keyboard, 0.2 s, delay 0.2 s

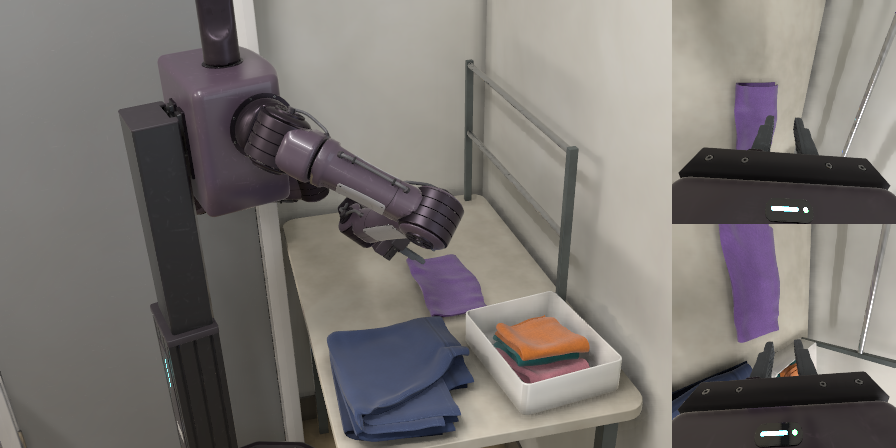R 141 911 1535, 71 68 19, 66 -73 17, 28. L 109 913 1733, 71 68 19, 66 -73 17, 28. Base. Camera 1081, -3 47 88, 100 7 0

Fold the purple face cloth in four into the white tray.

R> d1 r15 w1 L> a1 r15 s1
